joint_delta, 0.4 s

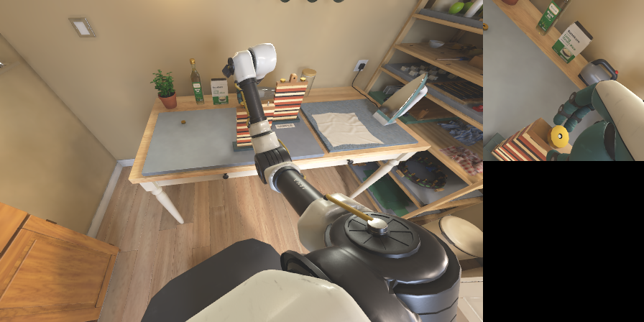R joints 54 15 85 9 -100 5, 619 -352 293, -1 -1 -100, 99 -16 0, 29, tips 14 24 125, 24 68 126, 6 68 125, -10 43 56, -22 41 51. Torso joints 340. Base. Head -29 49. Camera 80 -41 666, 55 -31 -78, -48 -88 2

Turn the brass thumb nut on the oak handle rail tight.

R567587385837469126493t501506500i500494499m501495500r500498510l501498509 B500500500
